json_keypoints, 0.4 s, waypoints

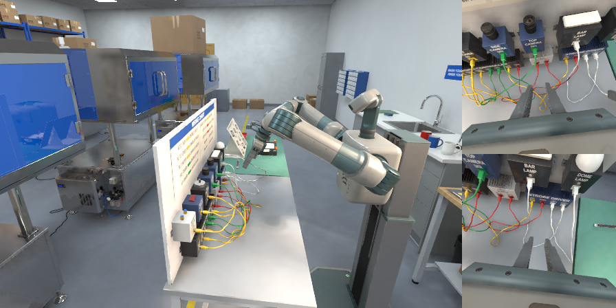R 574 -305 1056, 34 0 -94, 0 -100 0, 30. L 617 -90 1083, 44 -1 -90, -1 -100 0, 34. Base. Camera 542 1183 1623, 11 -93 -35, -99 -12 0
{"right": {"points": [533.2, -305.6, 1168.7, 573.8, -280.1, 1055.8, 573.8, -330.5, 1055.7]}, "left": {"points": [563.3, -89.5, 1190.6, 616.3, -117.4, 1083.1, 616.7, -63.5, 1082.9]}, "base": [0.0, 0.0, 0.000]}

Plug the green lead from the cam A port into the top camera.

{"right": {"points": [533.1, -305.4, 1168.7, 573.8, -280.1, 1055.9, 573.7, -330.5, 1055.8]}, "left": {"points": [559.0, -89.5, 1192.6, 609.2, -117.2, 1083.7, 609.6, -63.3, 1083.6]}}
